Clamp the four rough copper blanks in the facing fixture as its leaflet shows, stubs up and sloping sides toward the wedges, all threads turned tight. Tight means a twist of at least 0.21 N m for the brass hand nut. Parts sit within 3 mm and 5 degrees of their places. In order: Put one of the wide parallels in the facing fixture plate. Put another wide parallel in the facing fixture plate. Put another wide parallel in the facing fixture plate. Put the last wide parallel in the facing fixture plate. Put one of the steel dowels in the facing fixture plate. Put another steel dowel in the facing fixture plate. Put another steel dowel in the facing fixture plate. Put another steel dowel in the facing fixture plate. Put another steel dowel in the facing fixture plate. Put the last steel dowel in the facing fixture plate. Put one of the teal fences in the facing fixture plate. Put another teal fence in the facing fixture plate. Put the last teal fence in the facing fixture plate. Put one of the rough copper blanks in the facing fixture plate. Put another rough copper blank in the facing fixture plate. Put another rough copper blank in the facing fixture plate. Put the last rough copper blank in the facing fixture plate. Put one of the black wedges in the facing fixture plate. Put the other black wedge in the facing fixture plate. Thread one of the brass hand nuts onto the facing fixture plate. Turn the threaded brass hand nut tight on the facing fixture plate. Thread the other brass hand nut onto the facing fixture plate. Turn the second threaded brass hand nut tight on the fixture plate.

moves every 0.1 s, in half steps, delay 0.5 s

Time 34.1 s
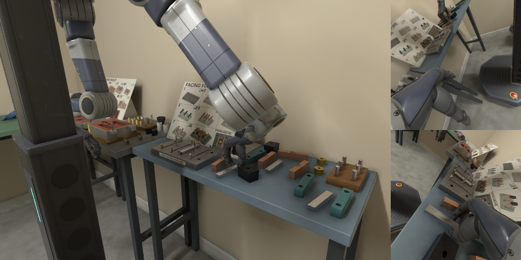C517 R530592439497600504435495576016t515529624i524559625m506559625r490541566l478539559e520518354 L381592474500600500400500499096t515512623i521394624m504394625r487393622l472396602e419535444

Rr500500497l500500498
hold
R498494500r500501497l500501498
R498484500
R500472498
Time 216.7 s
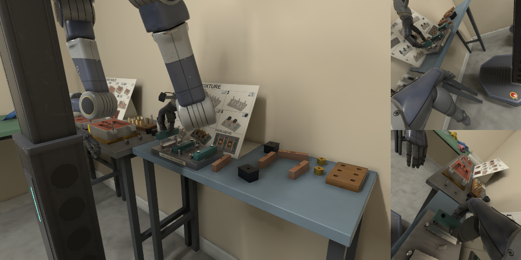C517 R467575494497600503427496569018t515531624i523564625m507564625r490543556l478542551e500534401 L380592474500600500400500499096t515512623i521394624m504394625r487393622l472396602e419535444

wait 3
R500496500498500498500
R500498500496500498500
R500500500
R498500498
R498500498
R498502496
R500502496
R500502498
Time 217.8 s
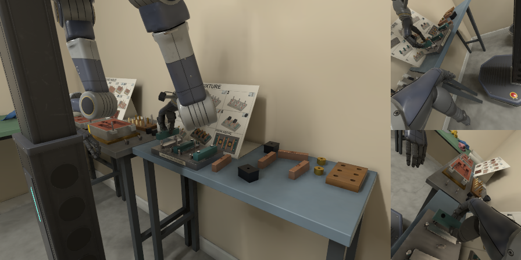C517 R468575494498600501427498569018t515531624i523564625m507564625r490543556l478542551e500534402 L380592474500600500400500499096t515512623i521394624m504394625r487393622l472396602e419535444

hold
hold
hold
R500502498
R500508498
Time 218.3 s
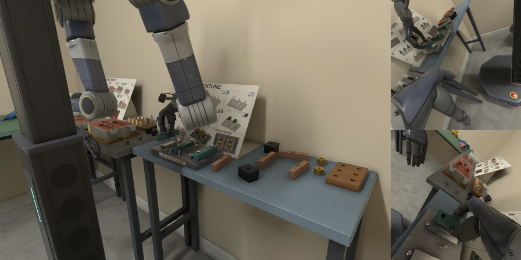C517 R467577494498600501427498569018t515531624i523564625m507564625r490543556l478542551e500534402 L380592474500600500400500499096t515512623i521394624m504394625r487393622l472396602e419535444

R500514496
R500516496
R500518498
R498518498
R498512498
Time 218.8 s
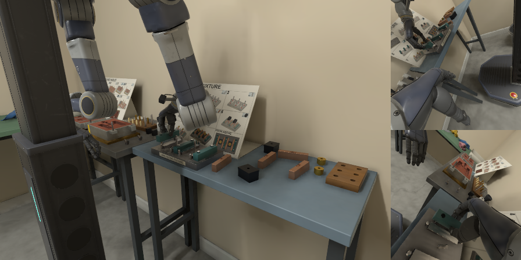C517 R467578495498600501427498569018t515531624i523564625m507564625r490543556l478542551e500534402 L380592474500600500400500499096t515512623i521394624m504394625r487393622l472396602e419535444

R500502498
R500500498
hold
hold
R500502498t501512497i499493498m499494498
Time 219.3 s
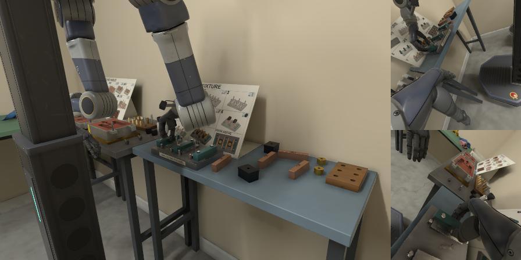C517 R467584494498600501427498569018t515530624i523564625m507564625r490543556l478542551e499534402 L380592474500600500400500499096t515512623i521394624m504394625r487393622l472396602e419535444

Rt499500500i500499500m500499500
Rt500498500i500501500m500501500
Rt500497500i500502500m500502500
Rt500496500i500504500m500504500
Rt500494500i500505500m500504500r500499502l500499501
Ri500503500r500496504l500500503
